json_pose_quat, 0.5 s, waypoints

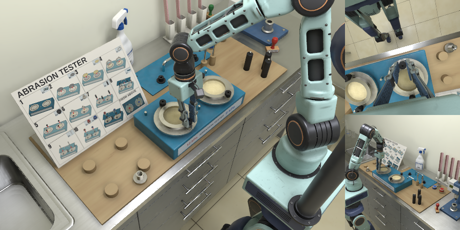R 368 132 148, -16 0 -99, 0 100 0, 23. Base. Camera -91 670 1002, 46 -46 -76, -70 -72 1
{"arm": {"position": [0.368, 0.132, 0.148], "rotation": [0.082, -0.002, -0.997, 0.001], "gripper": 0.023}, "base": [0.000, 0.000, 0.000]}

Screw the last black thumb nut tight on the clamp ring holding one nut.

{"arm": {"position": [0.368, 0.132, 0.156], "gripper": 0.000}}
